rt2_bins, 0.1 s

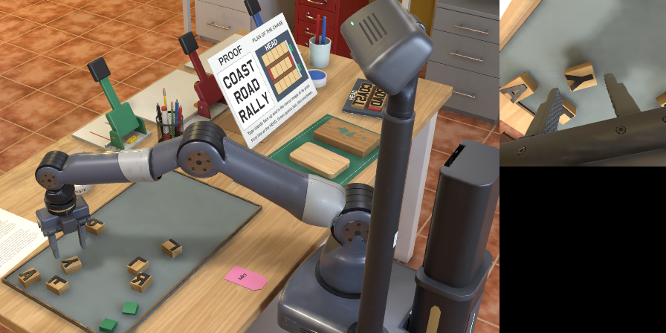R 643 316 72, 0 0 -100, -42 -91 0, 55. Base. Camera -419 1133 1189, 46 -68 -57, -83 -56 0

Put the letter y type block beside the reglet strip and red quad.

0 128 129 124 128 128 129 136 128 128 128
